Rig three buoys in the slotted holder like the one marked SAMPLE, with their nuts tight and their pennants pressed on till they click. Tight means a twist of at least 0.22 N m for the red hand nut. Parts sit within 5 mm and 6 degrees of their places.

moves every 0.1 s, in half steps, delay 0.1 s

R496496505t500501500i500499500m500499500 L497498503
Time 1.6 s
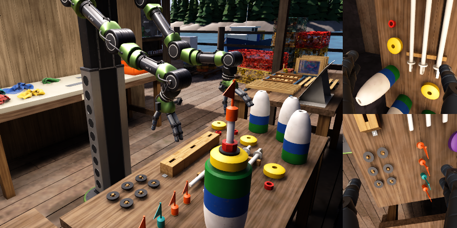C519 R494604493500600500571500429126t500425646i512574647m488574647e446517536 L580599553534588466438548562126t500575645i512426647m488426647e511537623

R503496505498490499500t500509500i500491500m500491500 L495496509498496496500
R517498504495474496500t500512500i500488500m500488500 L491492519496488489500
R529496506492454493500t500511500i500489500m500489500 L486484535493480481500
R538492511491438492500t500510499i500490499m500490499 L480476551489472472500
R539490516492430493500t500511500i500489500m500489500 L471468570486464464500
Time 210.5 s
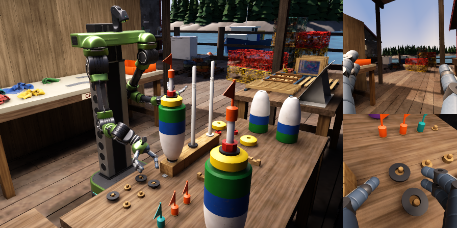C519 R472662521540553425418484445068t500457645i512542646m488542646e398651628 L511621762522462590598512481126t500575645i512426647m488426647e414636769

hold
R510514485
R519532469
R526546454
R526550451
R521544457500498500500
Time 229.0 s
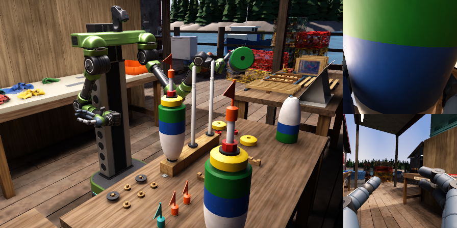C519 R372622591417462459461487591063t500459646i512539646m488540647e344635684 L598551638598479496517589457122t500570646i512431647m488431647e508619682

L414374462424512514500
L410376457424512514500
L409380456424512514500
L407384451426512515500
L406388450427512517500
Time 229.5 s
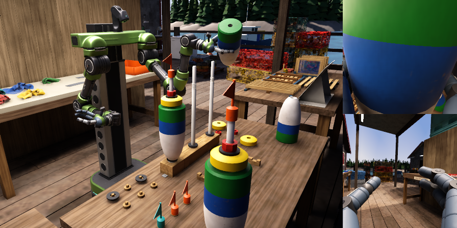C519 R372622591417462459461487591063t500459646i512539646m488540647e344635684 L578524627599489496502550413122t500570646i512431647m488431647e506603667

L410400451430512519500
L415414455435512518500
L428434461447510515500
L444452470458508512500
L466474484475504507500
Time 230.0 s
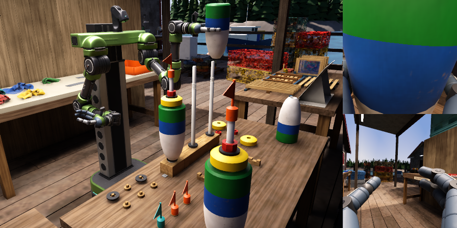C519 R372622591417462459461487591063t500459646i512539646m488540647e344635684 L560506617600500491491505401122t500570646i512431647m488431647e498590655

L484490494
L496496502
hold
hold
hold
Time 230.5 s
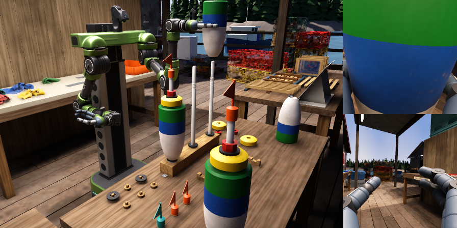C519 R372622591417462459461487591063t500459646i512539646m488540647e344635684 L558505616600501490490500400122t500570646i512431647m488431647e496589654

hold
L500498506
hold
hold
L499498504
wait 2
L497516503
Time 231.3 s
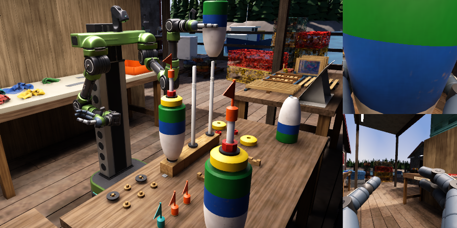C519 R372622591417462459461487591063t500459646i512539646m488540647e344635684 L558505616600501490490500400122t500570646i512431647m488431647e497589654

L497532503
L497538503
L497532503
L499530504
L499532504
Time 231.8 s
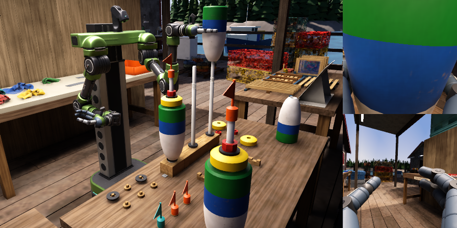C519 R372622591417462459461487591063t500459646i512539646m488540647e344635684 L558512616600501490490500400122t500570646i512431647m488431647e495596657

L499548504
L500564503
L500586503
L500600503
L500610503
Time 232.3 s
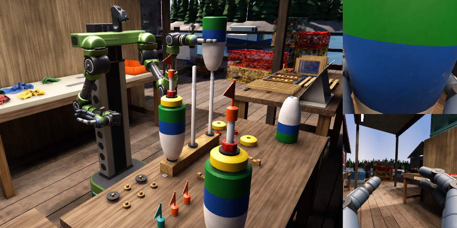C519 R372622591417462459461487591063t500459646i512539646m488540647e344635684 L558529616600501490490500400122t500570646i512431647m488431647e492610663

L497614503
L497616503
L497616503
L500616503
L500616503
